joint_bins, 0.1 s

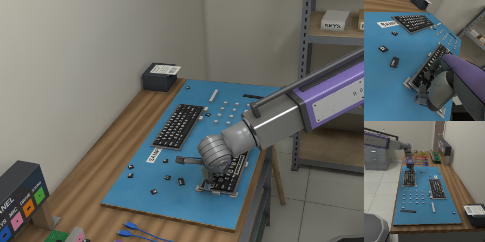R joints -17 73 99 -35 -87 125, 597 48 35, 10 -1 -99, -16 -99 0, 3, tips 18 30 105, 18 64 105, 7 32 69, -8 28 64, -17 31 56. Torso joints 706. Base. Camera 597 1015 872, 5 -84 -54, -100 -1 -8

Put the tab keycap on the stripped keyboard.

128 128 129 130 124 136 0 128 128 128 128 128 128 128 128 128 128 128 128 128 128 128 128 128 128 128
